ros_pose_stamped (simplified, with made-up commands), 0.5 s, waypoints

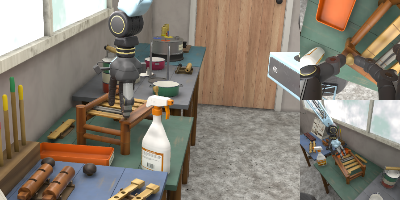R 603 -208 156, 0 0 -100, 11 -99 0, 14, tips 0 -20 175, 30 95 176, 0 17 177, -30 98 175. Camera 698 1230 654, -12 -94 -31, -99 11 3
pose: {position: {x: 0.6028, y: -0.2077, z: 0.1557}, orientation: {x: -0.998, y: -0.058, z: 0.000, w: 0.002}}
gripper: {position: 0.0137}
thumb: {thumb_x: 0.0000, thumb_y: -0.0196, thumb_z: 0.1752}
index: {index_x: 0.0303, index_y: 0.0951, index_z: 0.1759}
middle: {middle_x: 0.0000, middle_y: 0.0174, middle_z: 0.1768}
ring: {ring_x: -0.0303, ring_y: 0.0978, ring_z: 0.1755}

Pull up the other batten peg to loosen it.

pose: {position: {x: 0.6030, y: -0.2077, z: 0.1597}, orientation: {x: -0.934, y: 0.357, z: 0.003, w: 0.001}}
gripper: {position: 0.0000}
thumb: {thumb_x: 0.0000, thumb_y: -0.0008, thumb_z: 0.1669}
index: {index_x: 0.0303, index_y: 0.0949, index_z: 0.1760}
middle: {middle_x: 0.0000, middle_y: -0.0109, middle_z: 0.1631}
ring: {ring_x: -0.0303, ring_y: 0.0975, ring_z: 0.1757}
